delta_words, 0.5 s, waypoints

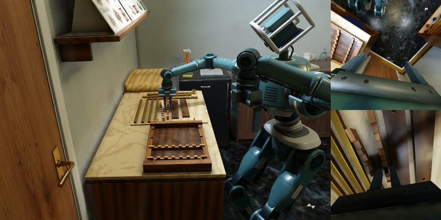R -14 667 1618, 0 100 0, 100 0 -3, 20. L 247 408 836, 1 100 0, 32 0 -95, 110. Base. Camera 708, -2 39 92, 100 4 0

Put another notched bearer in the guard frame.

R down 18 away 1 tipaway 0 L right 0 tipaway 0 B500500500
